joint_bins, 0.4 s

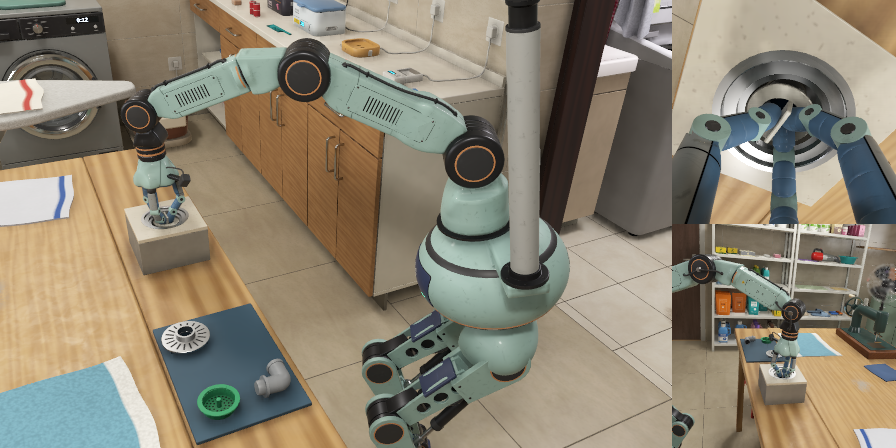R joints 5 49 54 2 70 -30, 619 -50 86, -6 2 -100, 91 41 -5, 0, tips 0 -11 147, 5 3 145, -6 3 145. Torso joints 197. Base. Camera 290 1215 831, -4 -86 -51, -100 3 3

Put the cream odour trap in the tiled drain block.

123 131 120 115 137 138 0 128 128 128 128 128 128 128 128 128 128 128 128 128
